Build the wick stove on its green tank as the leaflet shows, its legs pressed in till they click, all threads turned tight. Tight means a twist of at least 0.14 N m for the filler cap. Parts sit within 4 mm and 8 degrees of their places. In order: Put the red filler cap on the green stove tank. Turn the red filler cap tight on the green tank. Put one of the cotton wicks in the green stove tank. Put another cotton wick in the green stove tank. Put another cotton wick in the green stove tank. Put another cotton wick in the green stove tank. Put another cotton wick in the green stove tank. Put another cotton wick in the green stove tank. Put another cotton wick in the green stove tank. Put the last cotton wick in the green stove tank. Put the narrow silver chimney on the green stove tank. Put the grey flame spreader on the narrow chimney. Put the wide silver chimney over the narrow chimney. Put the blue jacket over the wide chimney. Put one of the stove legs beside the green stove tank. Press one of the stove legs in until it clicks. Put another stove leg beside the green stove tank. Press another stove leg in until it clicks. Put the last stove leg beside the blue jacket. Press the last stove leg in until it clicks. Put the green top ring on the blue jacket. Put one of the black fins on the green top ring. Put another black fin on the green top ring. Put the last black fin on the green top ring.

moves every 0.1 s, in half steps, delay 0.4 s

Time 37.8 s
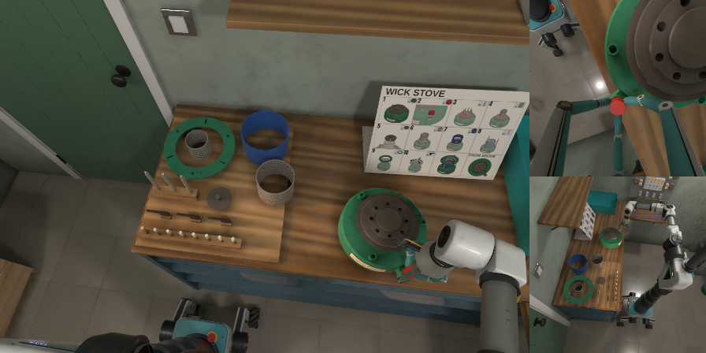C564 R590738294500600500594500535026t500480699i517509699m484510700e559644212

R497496497500654500500
R497496497500654500500
R497496497500654500500e501500502
R497496499499654498500
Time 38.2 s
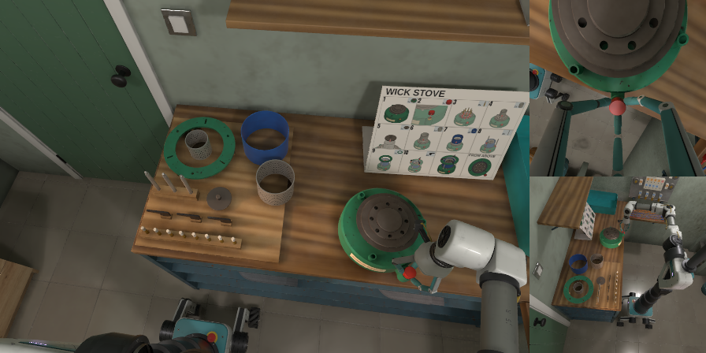C564 R590738294500600500591500459027t500480699i517509700m483510700e559644212

R497496497499654498500
R497496499499654498500e499500503
R497496499500654500500
R497496497500656500500
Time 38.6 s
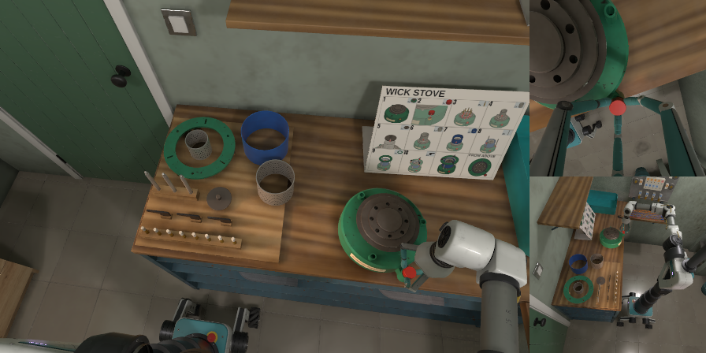C564 R590738294500600500534500406027t500480699i517510700m483510700e559644212

R497496497500656500500e499506503
R497496497500656500500
R497496497500654500500
R497496497500654500500
